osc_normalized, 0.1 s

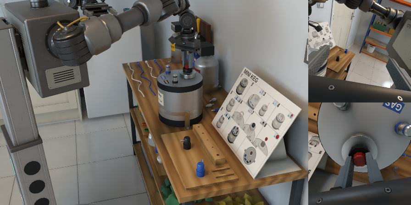R 643 -58 265, 0 0 -100, -28 96 0, 24. L 376 229 487, -4 -99 -11, -100 3 7, 110. Camera -233 -1286 833, 44 78 -45, 86 -51 -5

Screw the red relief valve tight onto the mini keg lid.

[0.001, 0.001, 0.000, -0.001, 0.000, -0.211, 0.68, 0.000, 0.000, 0.000, 0.000, 0.000, 0.000, -1.00]
